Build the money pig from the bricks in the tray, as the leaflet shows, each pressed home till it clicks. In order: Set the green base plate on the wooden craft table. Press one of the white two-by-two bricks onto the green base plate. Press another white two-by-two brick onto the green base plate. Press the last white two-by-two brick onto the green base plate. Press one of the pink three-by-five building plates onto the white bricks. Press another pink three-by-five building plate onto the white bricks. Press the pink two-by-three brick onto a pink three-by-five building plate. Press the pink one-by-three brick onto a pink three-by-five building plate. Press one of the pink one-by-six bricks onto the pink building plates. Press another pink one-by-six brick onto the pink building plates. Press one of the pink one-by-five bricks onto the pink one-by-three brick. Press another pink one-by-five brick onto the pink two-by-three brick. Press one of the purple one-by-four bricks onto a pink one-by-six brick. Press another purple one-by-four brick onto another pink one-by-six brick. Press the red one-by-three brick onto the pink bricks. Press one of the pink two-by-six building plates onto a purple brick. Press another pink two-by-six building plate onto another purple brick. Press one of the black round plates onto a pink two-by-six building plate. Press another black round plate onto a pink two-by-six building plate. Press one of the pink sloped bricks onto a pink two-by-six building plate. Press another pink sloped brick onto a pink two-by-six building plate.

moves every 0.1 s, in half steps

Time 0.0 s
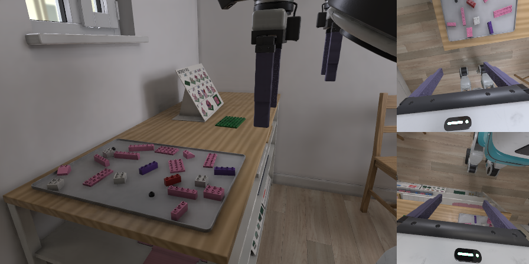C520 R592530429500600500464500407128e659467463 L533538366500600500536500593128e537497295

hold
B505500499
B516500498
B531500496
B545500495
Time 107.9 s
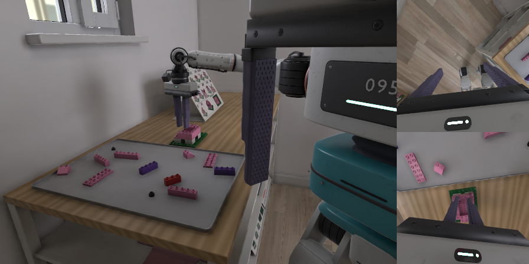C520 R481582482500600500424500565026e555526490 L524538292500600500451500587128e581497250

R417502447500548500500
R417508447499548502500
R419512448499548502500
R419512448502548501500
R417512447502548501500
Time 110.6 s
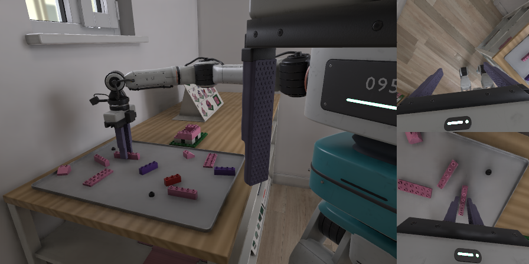C520 R434598453500600500524500597026e508529465 L524538292500600500451500587128e581496250

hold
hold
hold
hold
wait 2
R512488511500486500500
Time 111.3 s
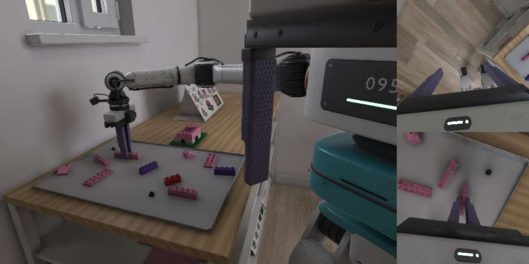C520 R434598453500600500523500597015e508529465 L524538292500600500451500587128e581496250

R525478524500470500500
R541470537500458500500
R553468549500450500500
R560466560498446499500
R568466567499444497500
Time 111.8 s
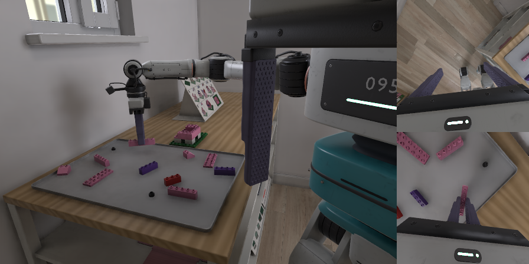C520 R447589466499600500478500598015e520526476 L524538292500600500451500587128e581496250

R570466566501444498500e566496545
R572468567501446498500e567500539
R571472569499446497500e568502535
R569480568499444497500e566500526
R565492563501444498500e563500523
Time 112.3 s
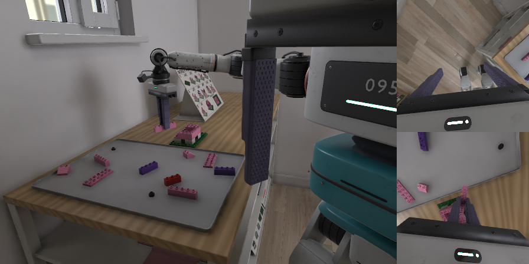C520 R467582485499600500431499573015e540526486 L524538292500600500452500587128e581497250

R559502557501446498500e559500518
R548508549499448497500e549502512
R538510538498452499500
R526510527500466500500
R518508517503478499500
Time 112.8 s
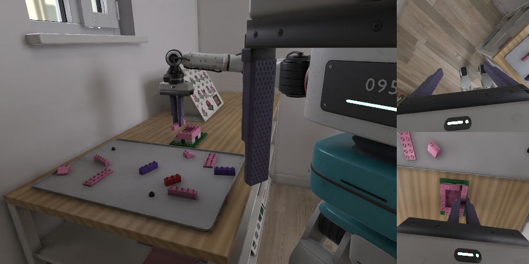C520 R478584495500600500408499539015e553526490 L524538292500600500451500587128e581497250

R509504508501488498500
hold
hold
hold
R500510500
R500518500
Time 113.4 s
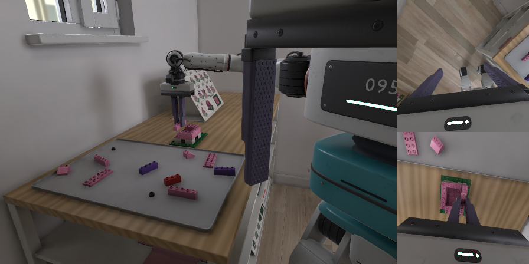C520 R479585496500600500407500536015e553526490 L524538292500600500451500587128e581497250

R502522501
R503522499
R501516498
R500512500
R500520500
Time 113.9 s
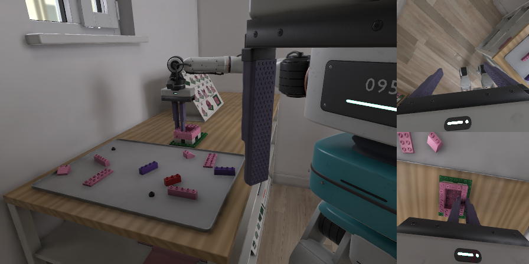C520 R479590496500600500407500536015e554526490 L524538292500600500451500587128e581497250

R500528500
R500528500500500500500
hold
R500514500
R500506500
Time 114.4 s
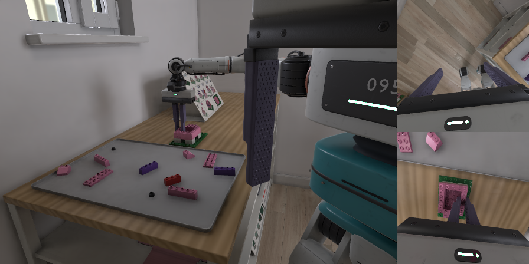C520 R479591496499600501407499536015e554525490 L524538291500600500451500587128e581497250

R500504500
hold
hold
hold
R500500500500500500500
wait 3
R500500500500500500514
R500500500500500500511
hold
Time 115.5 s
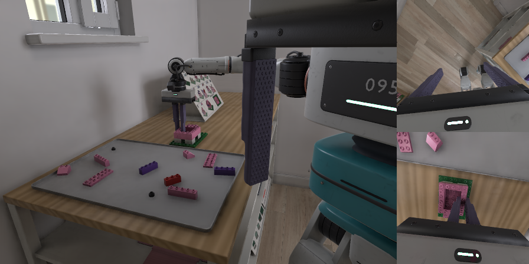C520 R479591496500600501407499536015e555525490 L524538292500600500451500587128e581497250

hold
hold
hold
R500492500
R500472500
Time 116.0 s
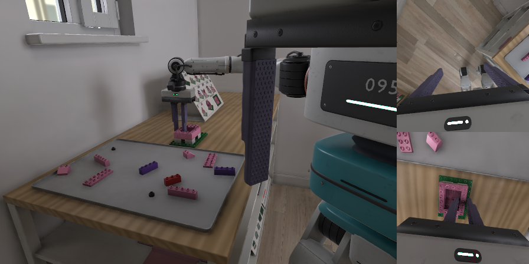C520 R479591496499600501407499536026e555525490 L524538292500600500451500587128e581497250

R501460494500504500500
R502466476500514500500
R503476455500524500500
R506484434500532500500e502506501
R508492414498538499500
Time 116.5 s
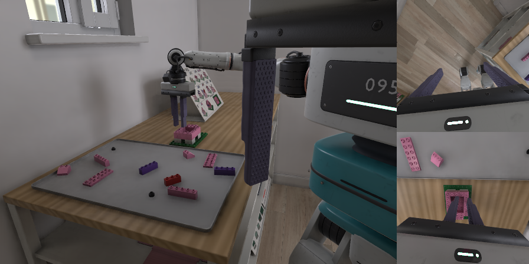C520 R480583486499600501414499551026e555525490 L524538292500600500451500587128e581497250

R509496401498542499500
R510502395500542500500
R510506390498540499500
R510506390498540499500e468508495
R509508392498542499500
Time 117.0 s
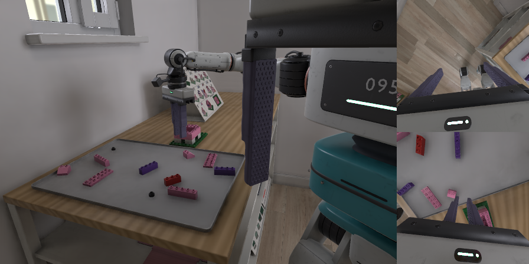C520 R482583460500600501437499577026e550525489 L524538292500600500451500587128e581497250

R509508392497542501500
R510508390497542501500
R510508390498542499500
R509508392498542499500
R511508393498540499500
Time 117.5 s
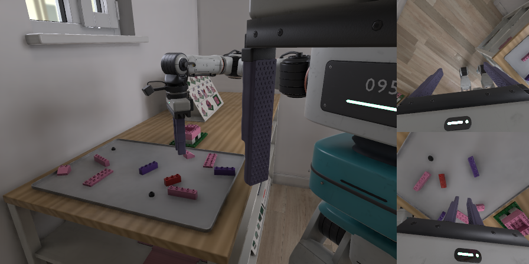C520 R485585427500600501476499597026e533525484 L524538292500600500451500587128e581497250

R509508392499540502500
R508510394499542502500
R510512404498542499500
R508512419498540499500
R506514434499538502500e452502459
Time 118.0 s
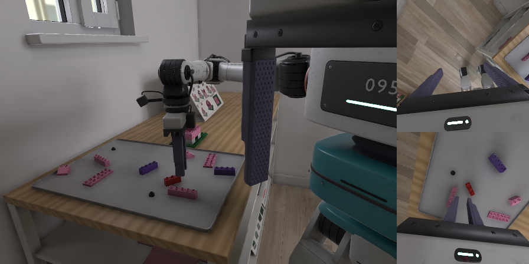C520 R487588402500600501510499599026e512528470 L524538292500600500451500587128e581497250

R504516449499534502500
R503514467497524501500
R503514483498514499500
hold
hold
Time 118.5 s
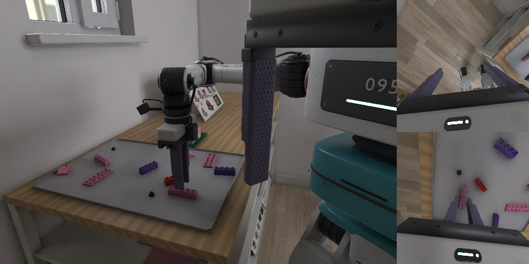C520 R488592392500600500533500594026e507528464 L524538292500600500451500587128e581497250

hold
hold
R498512499
R498524499
R500526500
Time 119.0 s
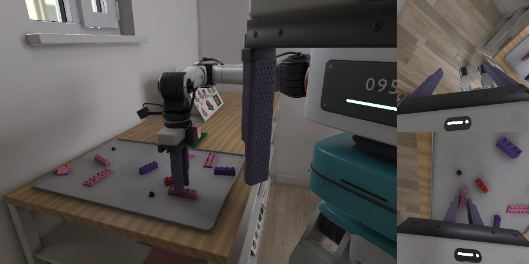C520 R488595392500600500533500594026e507529464 L524538292500600500451500587128e581497250

R500524500
R500518500
R500510500
R500504500
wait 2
R500500500500502500475
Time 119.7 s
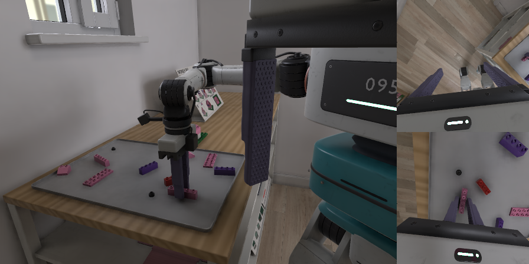C520 R488598392500600500533500594026e507530464 L524538292500600500451500587128e581497250

hold
hold
hold
hold
hold
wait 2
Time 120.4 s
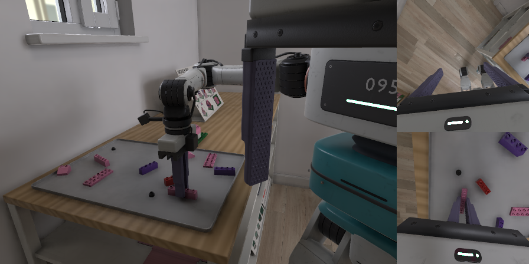C520 R488598392500600500534500594015e507530464 L524538292500600500451500587128e581497250

R500472500
R501446503
R500452516
R498470536
R495478560
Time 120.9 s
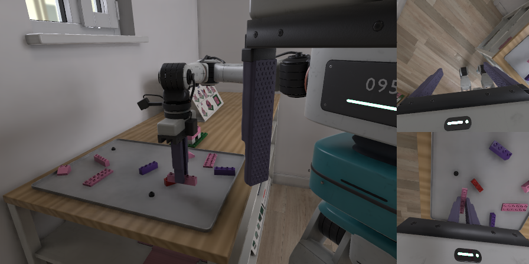C520 R488589396500600500534500594015e510528467 L524538292500600500451500587128e581497250

R495480580
R496484595
R494488603
R493492607
R492492609e580498542
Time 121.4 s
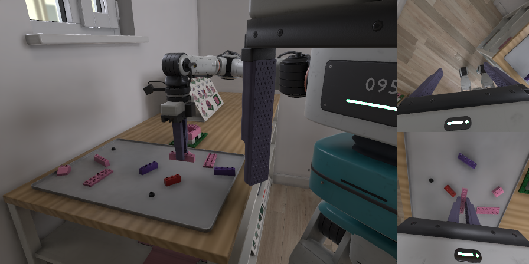C520 R486585419500600499533501594015e531525483 L524538292500600500451500587128e581497250

R492490609502502501500e573506533
R492490609
R495490608
R495492608
R492492609503502499500
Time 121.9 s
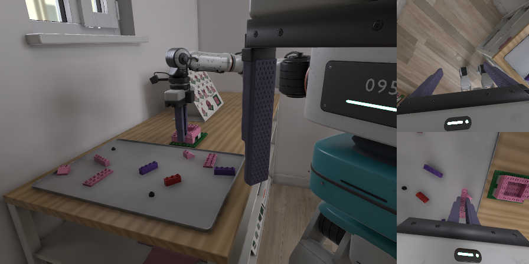C520 R485582452500600499534501594015e550525489 L524538292500600500451500587128e581497250

R493492607e535500507
R494496598e528502504
R494502587e521500503
R496508571e511502502
R496512558
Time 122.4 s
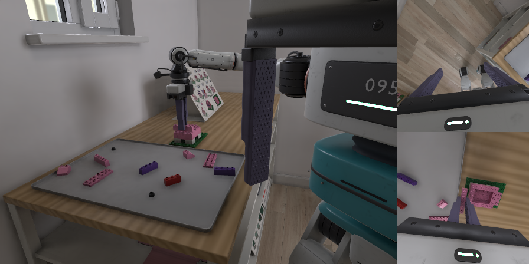C520 R484582478500600500535500594015e557525490 L524538292500600500451500587128e581497250

R496512539
R499512522
R498508511
R499502502500502500500
hold
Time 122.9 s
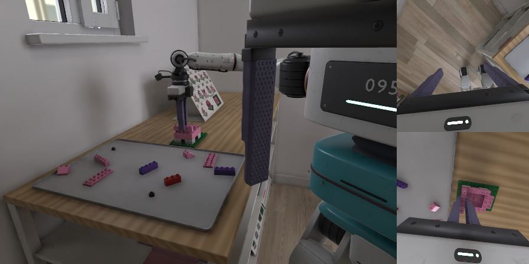C520 R483584484500600500536500593015e558525490 L524538292500600500451500587128e581497250

hold
R500502500
hold
R500504500
R498508499
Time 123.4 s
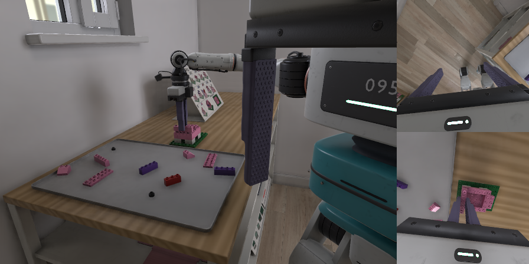C520 R483585484500600500536500593015e558525490 L524538292500600500451500587128e581497250

R498520499
R500530500
R502526501
R502522501
R502514501
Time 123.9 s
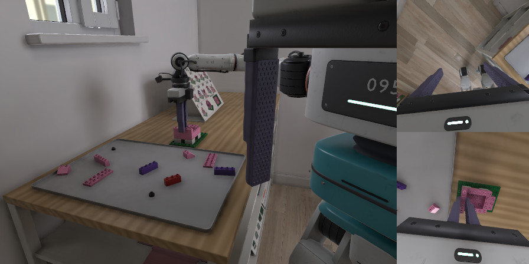C520 R483586484499600501536500593015e558525490 L524538291500600500452500587128e581497250

R502506501
R502504501
hold
hold
hold
R500500500500500500500
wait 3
R500500500500500500515
R500500500500500500511
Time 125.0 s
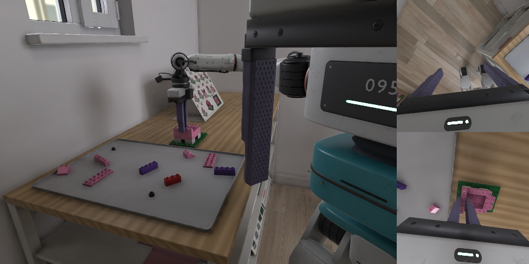C520 R483586484499600501536500593015e558525490 L524538292500600500451500587128e581497250

hold
hold
hold
hold
R500492500
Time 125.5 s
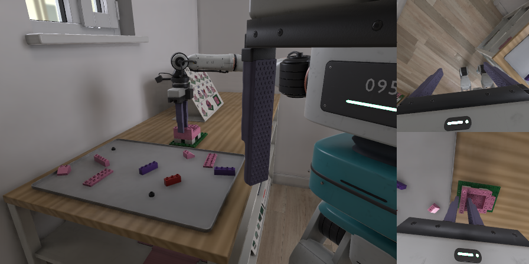C520 R483586484499600501536500593026e558525490 L524538292500600500451500587128e581497250

R500470500
R495458497
R479468488500504500500
R460482477502508501500
R439490465502510501500
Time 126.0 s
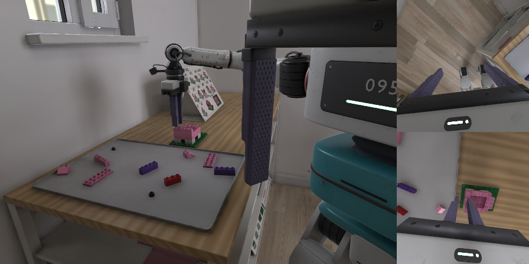C520 R477578480499600501540500592026e553524490 L524538292500600500451500587128e581497250

R426496457502512504500
R413508450501512505500
R408514447501512505500
R407516446501512505500
R407516446503512506500
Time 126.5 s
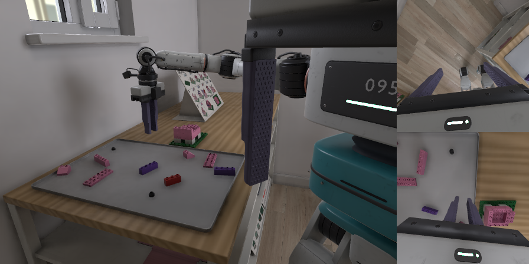C520 R455581468496600502549500587026e530525482 L524538292500600500451500587128e581497250

R405514445503512506500
R405514445504512505500
R406516448504512505500e421506433
R409516450503510506500
R416518454503510506500
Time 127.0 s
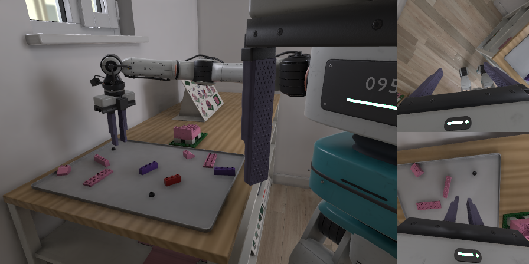C520 R429585453493600505559500581026e507527464 L524538292500600500451500587128e581496250

R428522461503512506500
R441520470505512507500
R456518479503510506500
R471516486502506504500
R483512493
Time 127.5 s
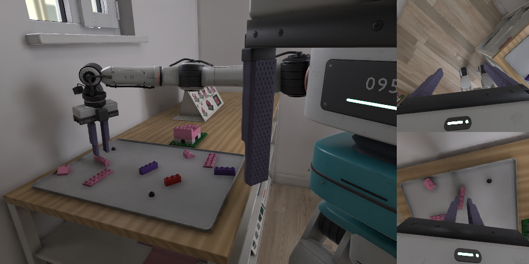C520 R415591445491599509566500575026e496529448 L524538292500600500451500587128e581496250

R492506498501502503500
R497502501
hold
hold
R500510500
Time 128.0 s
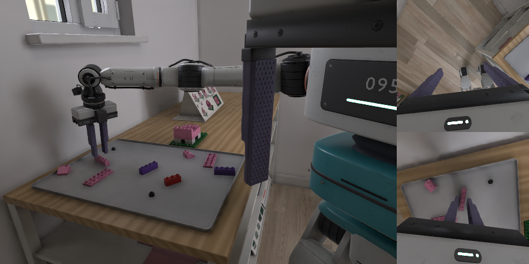C520 R414592444489599509567500574026e495529447 L524538292500600500451500587128e581496250

R500522500
R500526500
R500524500
R500516500
R500508500
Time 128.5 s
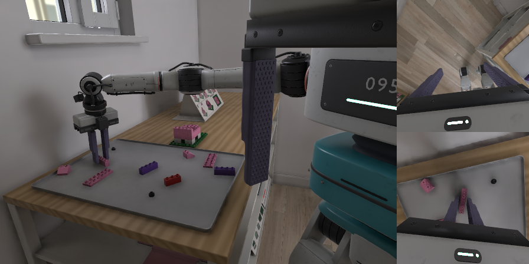C520 R414597444490599509567500574026e495532447 L524538292500600500451500587128e581496250

R500504500
hold
hold
hold
R500500500500500500475
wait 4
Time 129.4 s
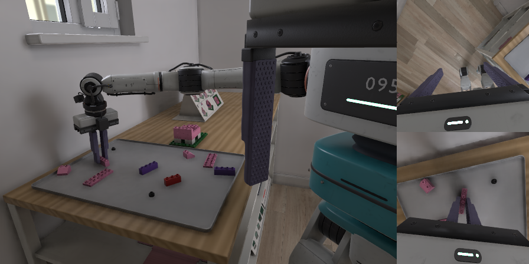C520 R414598444489599509567500574015e495532447 L524538292500600500451500587128e581496250

hold
hold
hold
R513490510500496500500
R530482524500494500500
R546476536500494500500
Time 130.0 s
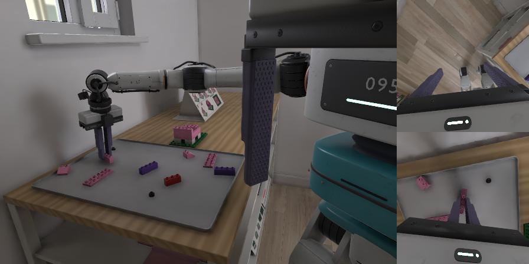C520 R418595448489599509565500576015e498531453 L524538292500600500451500587128e581496250

R558474543498492499500
R568470551499490497500
R574468559499490497500
R576468560498490499500
R579470560498490499500
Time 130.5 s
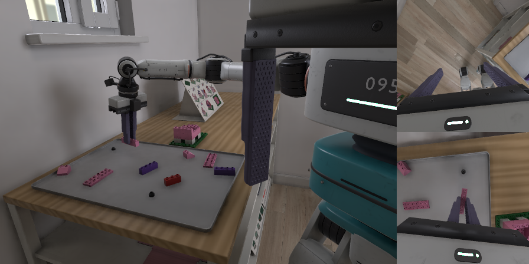C520 R437587463487599508557501582015e516527474 L524538292500600500451500587128e581496250

R579470560499490497500
R579470560499490497500e572490547
R577470559499490497500e574496540
R576470560499492497500e578496533
R578478561499492497500e582494529
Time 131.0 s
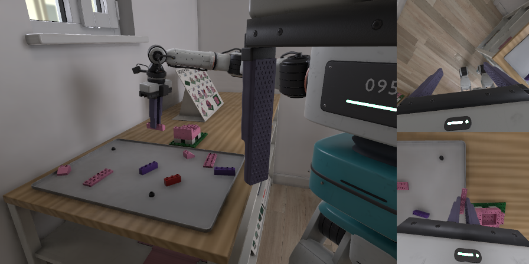C520 R459578479487599507550500587015e539524486 L524538292500600500452500587128e581497250

R579488562500490500500e583496525
R579494562500490500500
R579498562499490497500
R574504557499490497500
R566506550501492498500e562504504
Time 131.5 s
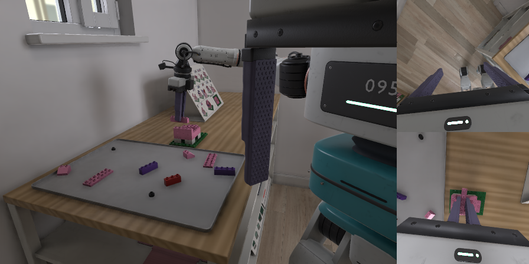C520 R479578494487599506542500591015e562522490 L524538292500600500451500587128e581497250

R555506541500492500500
R542506531500492500500
R530506524501494498500
R519506515
R509504508
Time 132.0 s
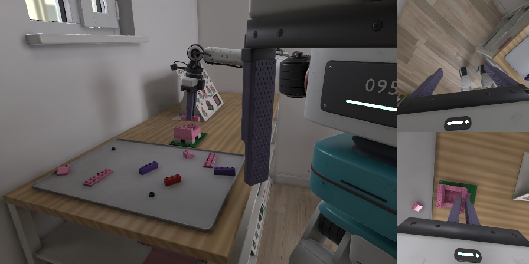C520 R490579502487599505536500593015e572523490 L524538292500600500451500587128e581497250

R503502502500498500500
R500500500
hold
hold
R500510500
R500520500
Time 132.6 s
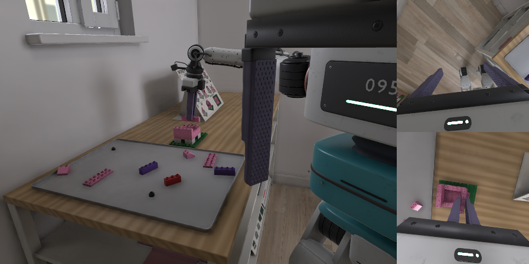C520 R490580502487599505536500593015e573523490 L524538292500600500451500587128e581497250

R500522500
R500518500
R500512500
R499510502
R499520502e497512501
